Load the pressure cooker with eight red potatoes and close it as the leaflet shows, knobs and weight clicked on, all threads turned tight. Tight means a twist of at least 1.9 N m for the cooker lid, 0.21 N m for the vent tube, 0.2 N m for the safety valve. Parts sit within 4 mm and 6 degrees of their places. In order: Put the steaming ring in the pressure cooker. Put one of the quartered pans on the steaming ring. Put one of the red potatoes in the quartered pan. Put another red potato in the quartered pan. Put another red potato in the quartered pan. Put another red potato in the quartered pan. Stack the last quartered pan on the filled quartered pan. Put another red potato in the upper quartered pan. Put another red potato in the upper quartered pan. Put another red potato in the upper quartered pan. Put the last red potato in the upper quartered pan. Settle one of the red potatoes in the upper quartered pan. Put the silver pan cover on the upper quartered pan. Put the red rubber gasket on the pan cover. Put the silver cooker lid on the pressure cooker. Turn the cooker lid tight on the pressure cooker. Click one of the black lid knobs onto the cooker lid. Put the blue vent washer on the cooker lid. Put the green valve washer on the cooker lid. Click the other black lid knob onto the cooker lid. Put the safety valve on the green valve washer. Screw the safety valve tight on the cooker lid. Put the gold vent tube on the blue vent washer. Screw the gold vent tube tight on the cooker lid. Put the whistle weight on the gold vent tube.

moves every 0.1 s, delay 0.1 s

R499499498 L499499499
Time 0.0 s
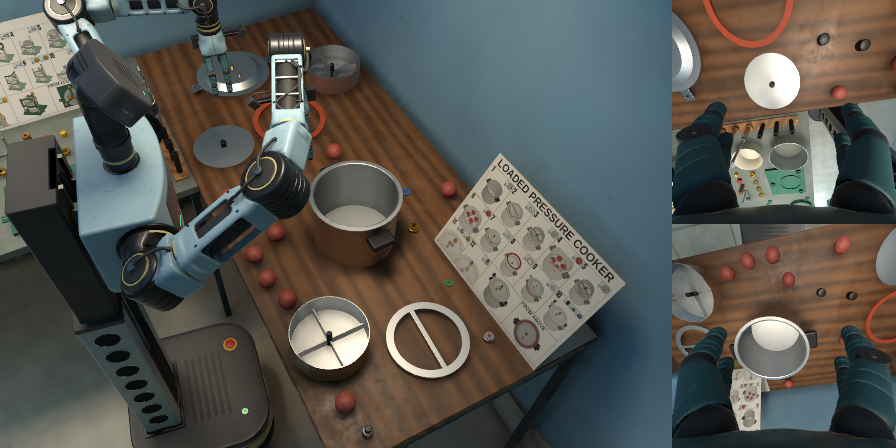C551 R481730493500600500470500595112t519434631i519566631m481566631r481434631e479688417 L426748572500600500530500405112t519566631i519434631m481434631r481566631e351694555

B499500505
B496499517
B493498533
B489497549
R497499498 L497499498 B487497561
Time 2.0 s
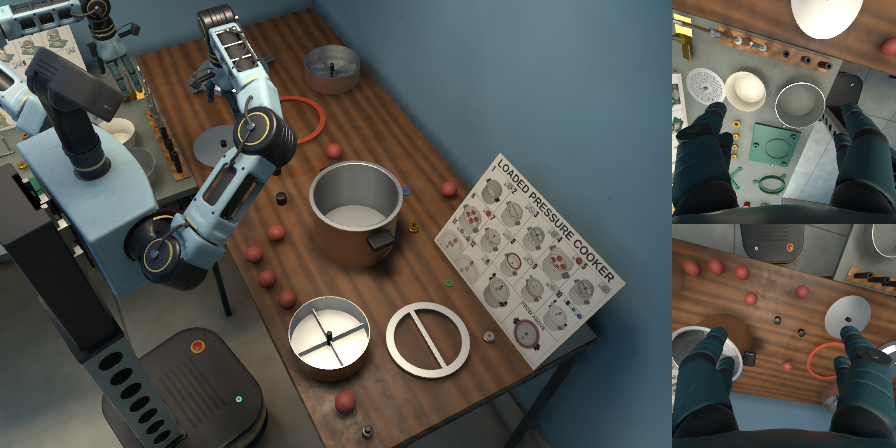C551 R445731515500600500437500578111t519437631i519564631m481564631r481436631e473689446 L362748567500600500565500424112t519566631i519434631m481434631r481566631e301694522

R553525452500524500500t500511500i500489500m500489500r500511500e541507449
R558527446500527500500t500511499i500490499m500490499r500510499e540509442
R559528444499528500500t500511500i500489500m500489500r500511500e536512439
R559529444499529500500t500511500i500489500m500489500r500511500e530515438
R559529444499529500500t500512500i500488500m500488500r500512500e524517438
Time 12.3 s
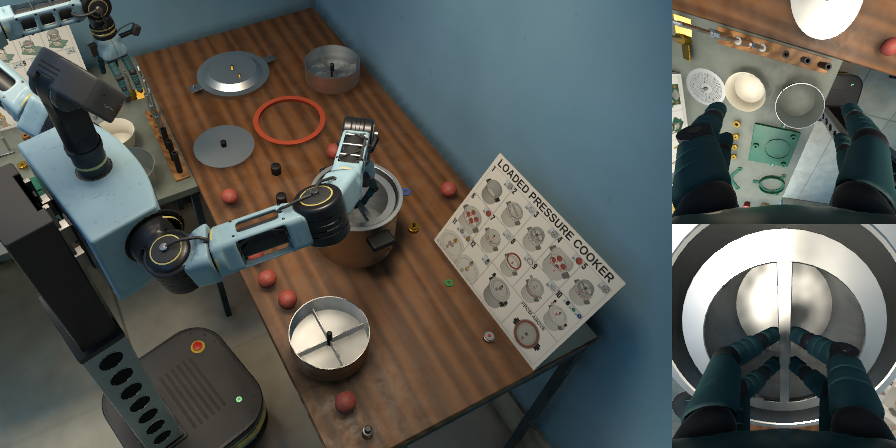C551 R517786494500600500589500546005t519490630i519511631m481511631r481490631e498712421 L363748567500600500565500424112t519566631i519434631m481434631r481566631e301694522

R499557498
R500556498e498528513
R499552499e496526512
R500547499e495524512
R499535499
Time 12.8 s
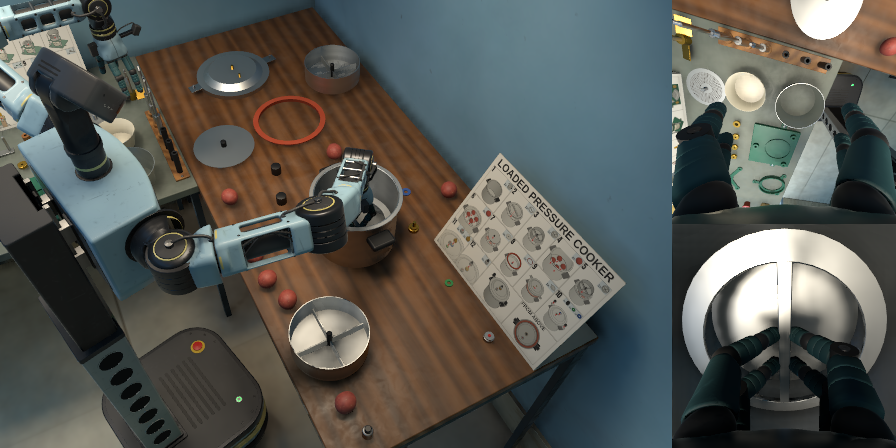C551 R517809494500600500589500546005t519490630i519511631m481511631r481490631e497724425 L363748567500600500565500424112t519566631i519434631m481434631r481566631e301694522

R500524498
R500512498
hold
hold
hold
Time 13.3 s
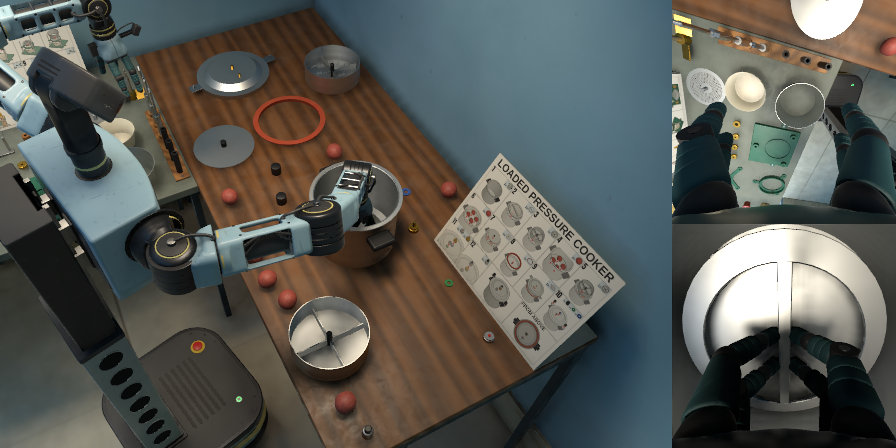C551 R517818494500600501589500546005t519490630i519511631m481511631r481490631e496729427 L363748567500600500565500424112t519566631i519434631m481434631r481566631e301694522

Rt500514494i500477488m500477488r500523488
Rt500500501i500501500m500499500r500499500
R500498499t500498500i500502500m500502500r500498500
Rt500496500i500504500m500504500r500496500
Rt500491499i500508499m500509499r500491499
R499496499t500490499i500508499m500509499r500490499
R499482498t500494500i500505500m500505500r500493500
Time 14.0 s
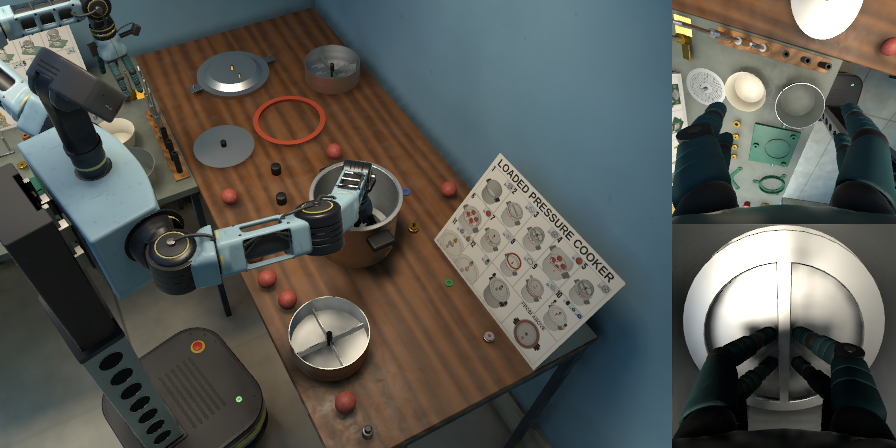C551 R517817494500600501589500546018t519483631i519518631m481518631r481483631e496729427 L363748567500600500565500424112t519566631i519434631m481434631r481566631e301694522

R499464498r500497500
R500443499e504469489
R500429499
R500420499
R499418497
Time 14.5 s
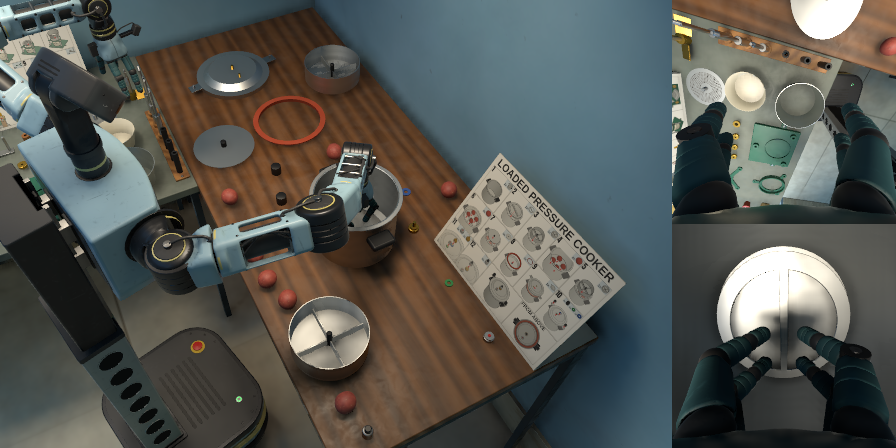C551 R517799494501600501589499546026t519479631i519521631m481521631r481479631e498721423 L363748567500600500565500424112t519566631i519434631m481434631r481566631e301694522

R498423490e499465484
R496433479
R492454459
R489474440
R486490425499501501500
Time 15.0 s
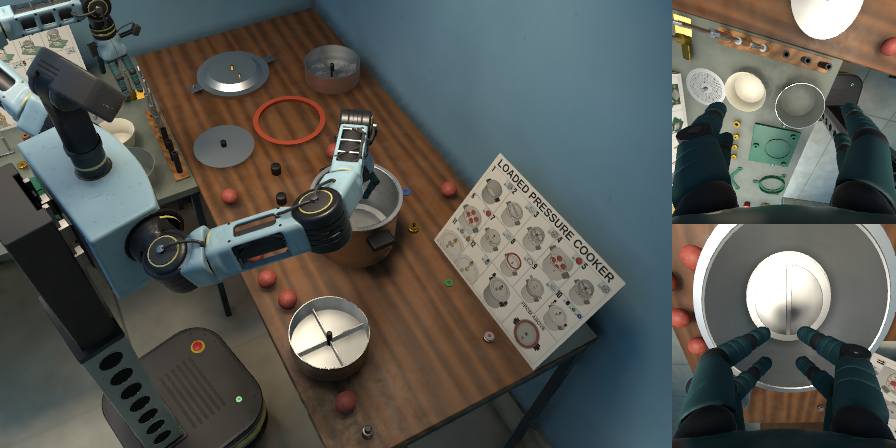C551 R515772486501600502588499547026t519479631i519521631m481521631r481478631e498707413 L363748567500600500565500424112t519566631i519434631m481434631r481566631e301694522

R485498418e496503422
R484502416
R484507417
R484518421
R484530424498501501500
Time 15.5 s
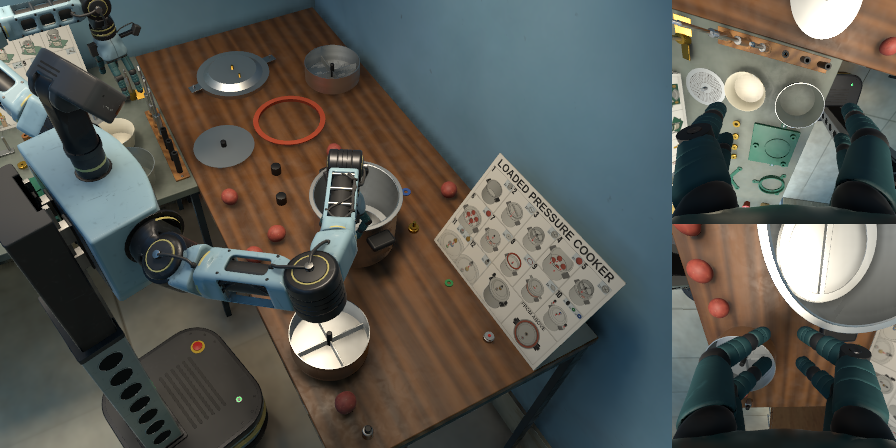C551 R509771454501600502589498546026t519479631i519521631m481521631r481478631e496709381 L363748567500600500565500424112t519566631i519434631m481434631r481566631e301694522

R485539427
R485544429
R486547432
R486547436
R489544448
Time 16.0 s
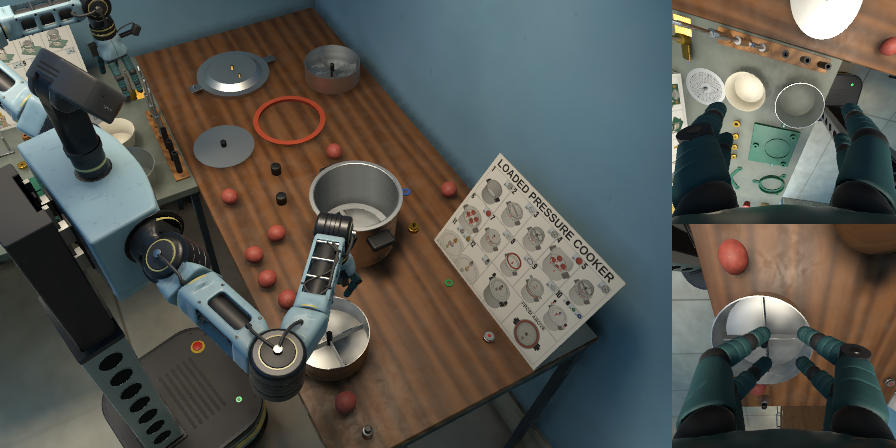C551 R503788425501600501589499545026t519479631i519521631m481521631r481478631e481725354 L363748567500600500565500424112t519566631i519434631m481434631r481566631e301694522

R492537463
R495525479
hold
hold
hold
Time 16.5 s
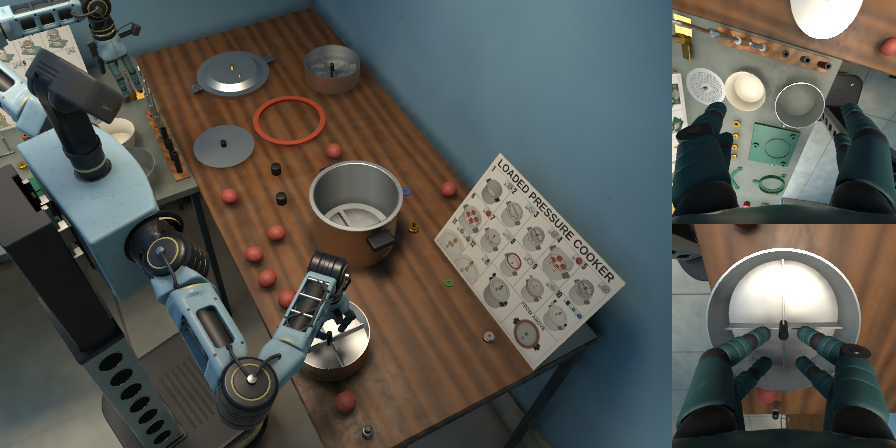C551 R500799413500600501589500545026t519479631i519521631m481521631r481478631e468731344 L363748567500600500565500424112t519566631i519434631m481434631r481566631e301694522

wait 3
R499500500
R499500501
hold
R500500500
hold
hold
R499501499t500503499i500496499m500496499r500504499
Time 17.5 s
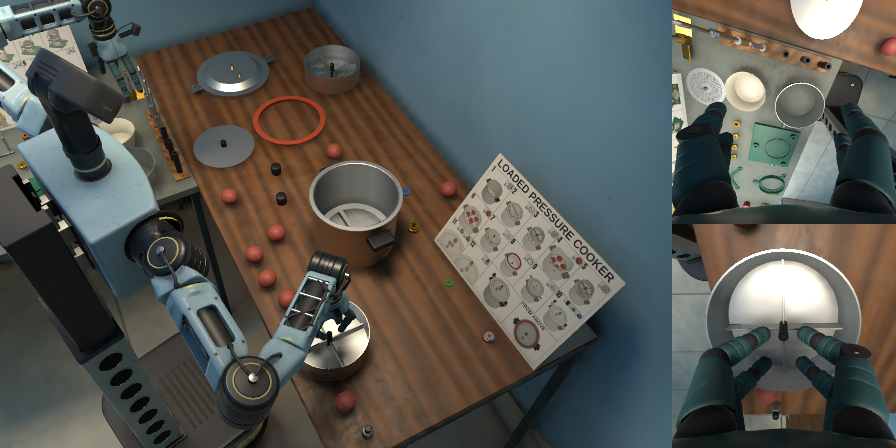C551 R500800413500600500589500545026t519479631i519521631m481521631r481478631e469731345 L363748567500600500565500424112t519566631i519434631m481434631r481566631e301694522

R499503499t500512496i500482494m500482494r500518494
R499513499t500504499i500494499m500494499r500506499
R500524499t500512495i500481492m500481492r500519492e509491505
R500535499t500496502i500507503m500507503r500494503e514488508
R500539499
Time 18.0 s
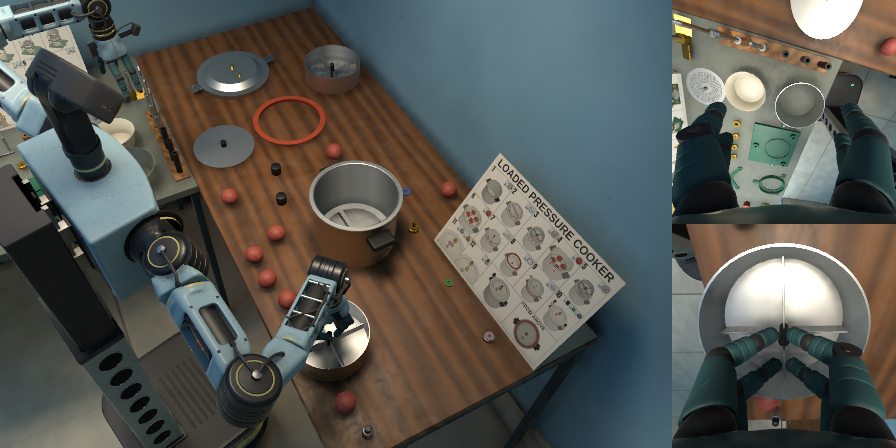C551 R500805413500600500589500545001t519489628i519507627m481507627r481493627e470730345 L363748567500600500565500424112t519566631i519434631m481434631r481566631e301694522

R499534499500500500500
R499526499
R499515500
hold
hold
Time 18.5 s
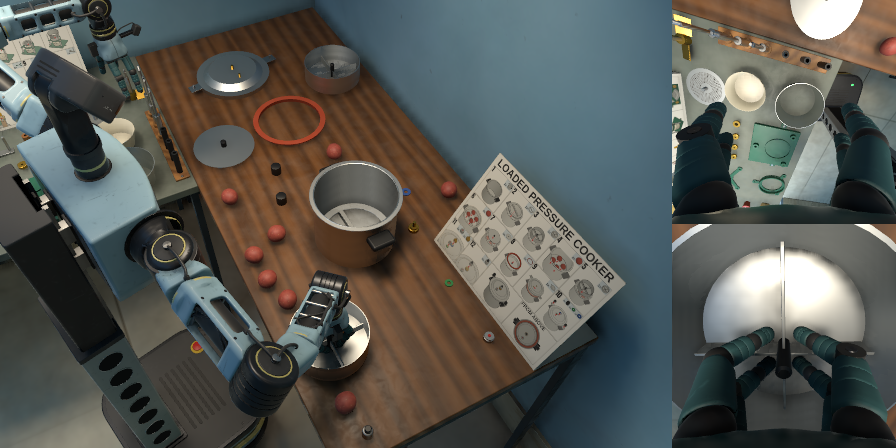C551 R500817413500600500589500545018t519483631i519517631m481517631r481483631e475727349 L363748567500600500565500424112t519566631i519434631m481434631r481566631e301694522

hold
Rt500504500i500495500m500495500r500505500
hold
Rt500504500i500495500m500495500
Rt500504500i500495500m500495500r500505500
Rt500504500i500495500m500495500r500505500
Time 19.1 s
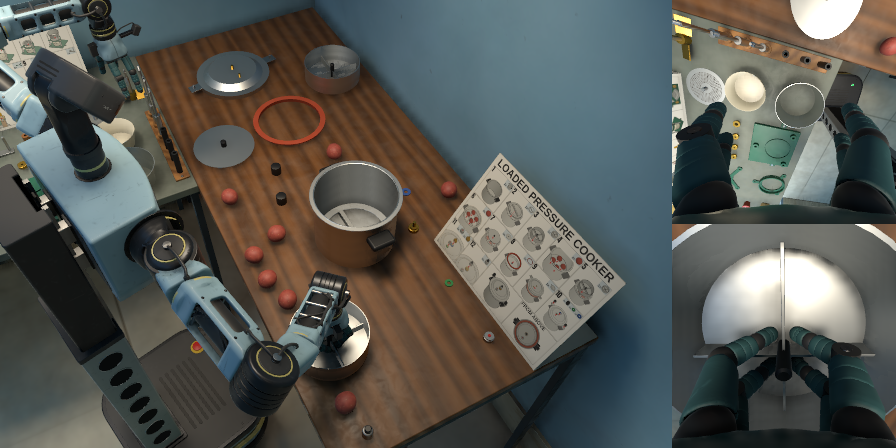C551 R500817413500600500589500545010t519487631i519513631m481513631r481488631e475727349 L363748567500600500565500424112t519566631i519434631m481434631r481566631e301694522

Rt500504500i500495500m500495500r500505500
Rt500504500i500495500m500495500r500505500
Rt500504500i500495500m500495500r500501500
Rt500499500i500498499m500498499r500502499
R500500499t500510495i500483491m500483491r500518491
Rt500520487i500469478m500469478r500532478
